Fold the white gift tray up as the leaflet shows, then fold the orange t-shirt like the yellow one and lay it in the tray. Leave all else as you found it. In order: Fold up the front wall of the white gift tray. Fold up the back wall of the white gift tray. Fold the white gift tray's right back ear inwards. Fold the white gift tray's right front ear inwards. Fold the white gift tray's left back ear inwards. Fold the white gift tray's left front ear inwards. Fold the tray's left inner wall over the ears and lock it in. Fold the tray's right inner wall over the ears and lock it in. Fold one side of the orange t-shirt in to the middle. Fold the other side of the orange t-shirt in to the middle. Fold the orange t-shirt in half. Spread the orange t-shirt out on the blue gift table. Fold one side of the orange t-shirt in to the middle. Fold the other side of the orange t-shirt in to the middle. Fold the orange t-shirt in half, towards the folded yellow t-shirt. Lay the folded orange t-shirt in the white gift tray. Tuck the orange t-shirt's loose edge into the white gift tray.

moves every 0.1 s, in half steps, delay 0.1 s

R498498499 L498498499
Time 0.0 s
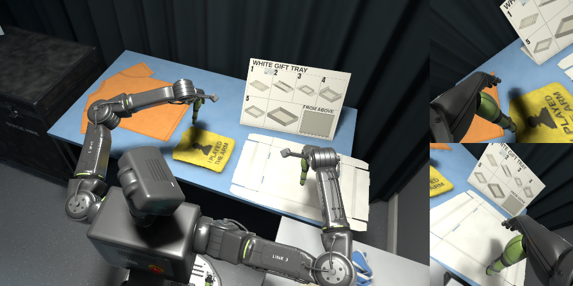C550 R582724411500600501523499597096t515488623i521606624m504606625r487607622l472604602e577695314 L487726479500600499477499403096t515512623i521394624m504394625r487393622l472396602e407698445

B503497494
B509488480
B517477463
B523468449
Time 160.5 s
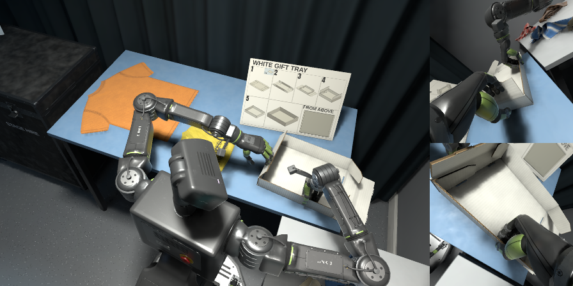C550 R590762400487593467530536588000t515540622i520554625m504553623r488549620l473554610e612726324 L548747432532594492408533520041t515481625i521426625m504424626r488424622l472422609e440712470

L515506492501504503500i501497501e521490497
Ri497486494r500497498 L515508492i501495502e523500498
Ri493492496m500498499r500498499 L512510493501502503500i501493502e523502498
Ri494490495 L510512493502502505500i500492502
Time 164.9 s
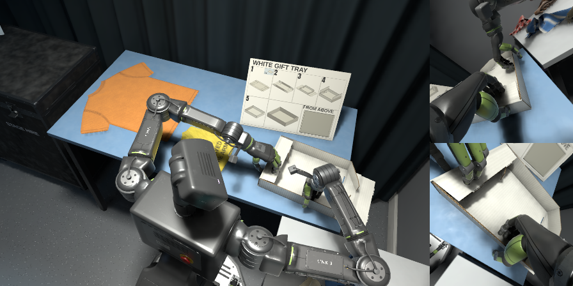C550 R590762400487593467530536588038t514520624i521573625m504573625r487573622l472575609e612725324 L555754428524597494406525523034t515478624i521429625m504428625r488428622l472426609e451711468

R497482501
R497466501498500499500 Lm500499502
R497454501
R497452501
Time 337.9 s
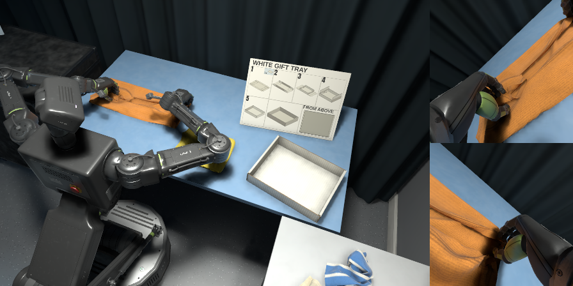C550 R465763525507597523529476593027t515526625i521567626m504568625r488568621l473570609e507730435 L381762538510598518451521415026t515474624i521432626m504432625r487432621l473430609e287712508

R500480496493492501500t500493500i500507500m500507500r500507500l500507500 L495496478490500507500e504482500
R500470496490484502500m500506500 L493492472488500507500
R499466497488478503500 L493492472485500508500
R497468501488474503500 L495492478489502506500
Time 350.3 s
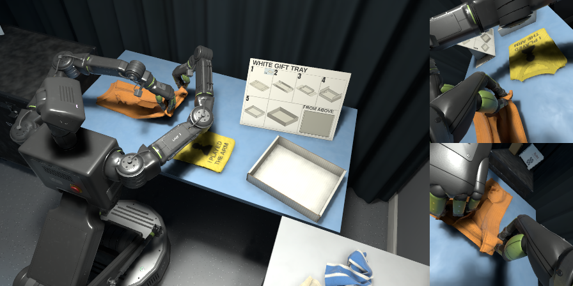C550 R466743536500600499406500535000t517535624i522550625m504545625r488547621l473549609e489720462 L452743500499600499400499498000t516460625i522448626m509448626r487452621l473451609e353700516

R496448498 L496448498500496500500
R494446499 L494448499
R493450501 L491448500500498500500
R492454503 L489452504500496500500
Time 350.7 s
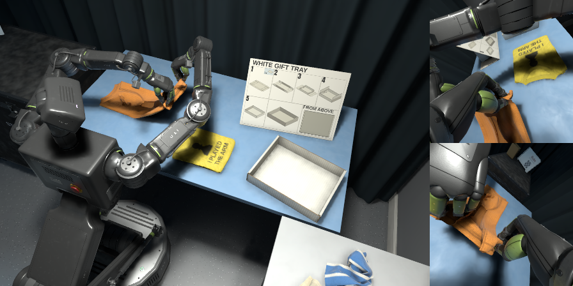C550 R465732536500600499406500534000t517535624i522550625m504545625r488547621l473549609e487713463 L451732500499600500400499496000t516460625i522448626m509448626r487452621l473451609e353696514

R488458503 L488458501500496500500
R480464506 L482466505500496500500
R472470509 L472470509500496500500e476484500
R464474512 L461474513e465486504
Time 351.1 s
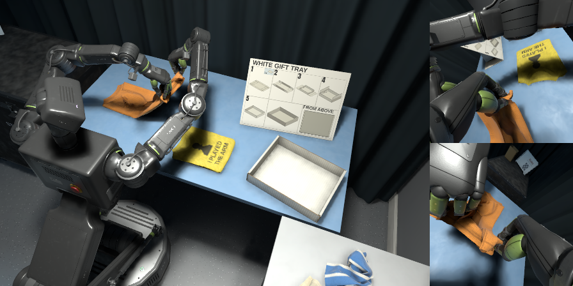C550 R462724537500600499406500534000t517535624i522550625m504545625r488547621l473549609e482707466 L448724501499600500400499493000t516460625i522448626m509448626r487452621l473451609e351692513

R454478514 L455478516501496498500
R453482516 L453484516500496500500
R453486516 L454486514500496500500
R456488515 L456488513500496500500
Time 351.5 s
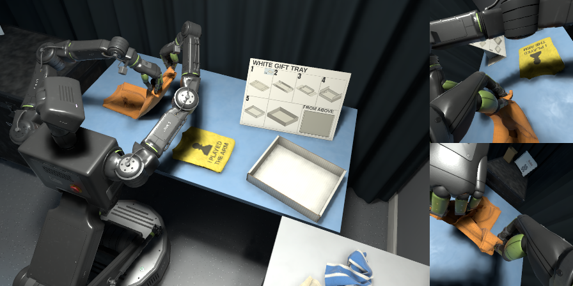C550 R453719541500600499406500534000t517535624i522550625m504545625r488547621l473549609e475704469 L439720505500600500400499490000t516460625i522448626m509448626r487452621l473451609e343689514

R456490513 L456490515500494500500
R456492513 L456492515499494502500
R458494514 L458492514499496502500
R469496510 L467494509500498500500
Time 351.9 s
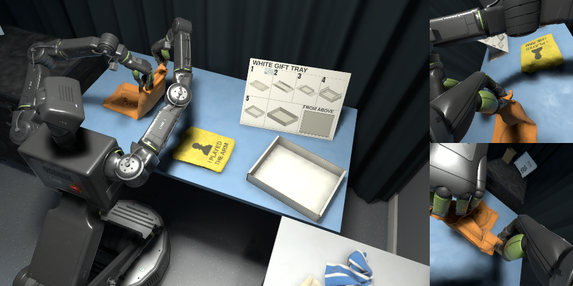C550 R444718544500600499406500534000t517535624i522550625m504545625r488547621l473549609e469702473 L429719508499600499401499486000t516460625i522448626m509448626r487452621l473451609e334690515

R480496504 L480496506500498500500
R491496500 L491498500
R496498498
hold
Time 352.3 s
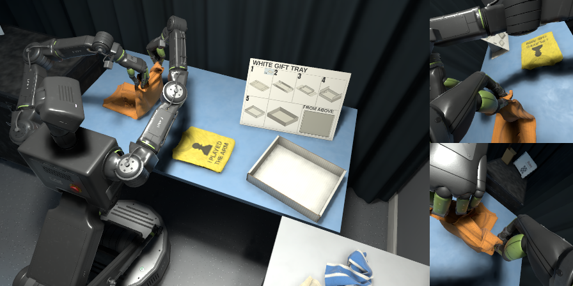C550 R440718546500600499406500534000t517535624i522550625m504545625r488547621l473549609e465701474 L425718509499600499401499485000t516460625i522448626m509448626r487452621l473451609e329690515

hold
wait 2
R502498496
hold
L502500496
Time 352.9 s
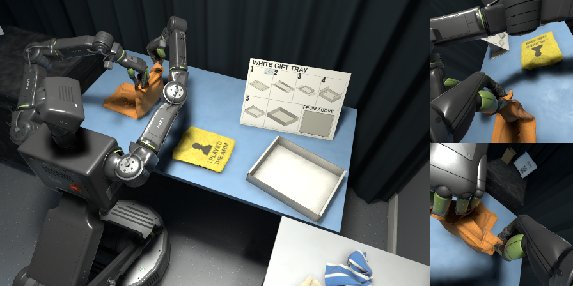C550 R440718545500600499406500534000t517535624i522550625m504545625r488547621l473549609e465701474 L426718509499600499401499485000t516460625i522448626m509448626r487452621l473451609e329690515

hold
L499498497
hold
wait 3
R494498499501502498500 L493498501500498500500
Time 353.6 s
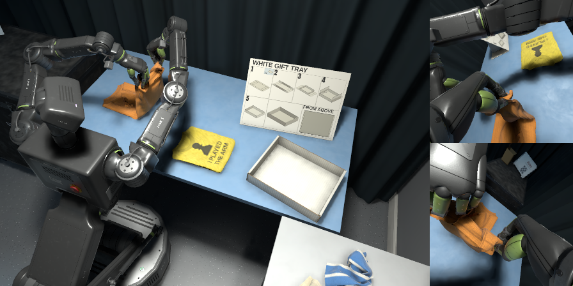C550 R440718545500600499406500534000t517535624i522550625m504545625r488547621l473549609e465701474 L426718509499600499401499485000t516460625i522448626m509448626r487452621l473451609e329690515

R488500503500504500500 L485498504
R478500505500506500500 L472500507500498500500
R467500509500508500500 L464500512500496500500
R464500512500508500500 L459500512500496500500e461504497
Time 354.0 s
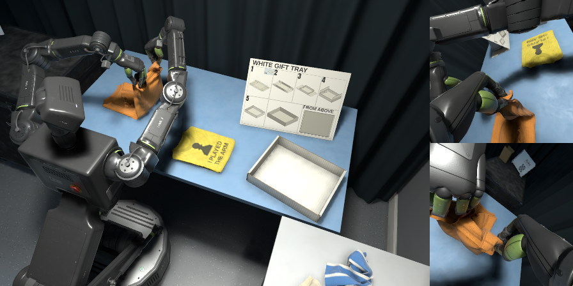C550 R437718547500600499407500538000t517535624i522550625m504545625r488547621l473549609e465702474 L422719511499600499401499484000t516460625i522448626m509448626r487452621l473451609e326691515

R464502512500506500500e482494505 L459502512500496500500e461504493
R464506510502506501500 L461506513500496500500
R464510510 L464510512501494498500
R466518511502502501500 L464518510501494498500
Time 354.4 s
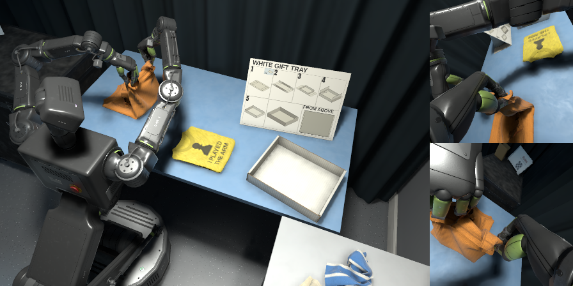C550 R429719550500600499409500542000t517535624i522550625m504545625r488547621l473549609e461701476 L413720514500600499402500481000t516460625i522448626m509448626r487452621l473451609e318692515

R466524511503502504500 L464524510501496498500
R469528510503502504500 L466528511502496496500
R472530509503502504500 L468532512502496496500
R470530508502502505500 L469530510502494496500
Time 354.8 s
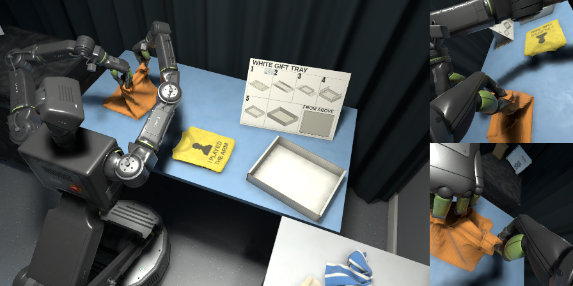C550 R421725553498600501410498543000t517535624i522550625m504545625r488547621l473549609e460705477 L406726517503600500403503477000t516460625i522448626m509448626r487452621l473451609e308697514

R470530508502502505500 L469530510
R469528510503502504500 L469528510501496498500
R472528509503502504500 L470528508500494496500
R472530509503502504500 L470528508
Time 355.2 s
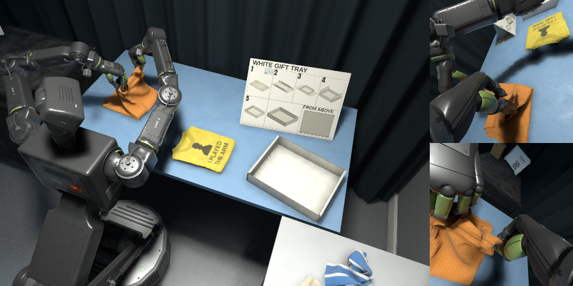C550 R414732555495600502411494545000t516535624i522550625m504545625r488547621l473549609e459710479 L399733519505600501404505474000t516460625i522448626m509447626r487452621l473451609e300703513

R472528509503502504500 L470530508502496496500
R472528507503502504500 L472530509502496496500
R472530507503502504500 L472530509502496496500e464518483
R472530507503500504500 L472530509501494498500
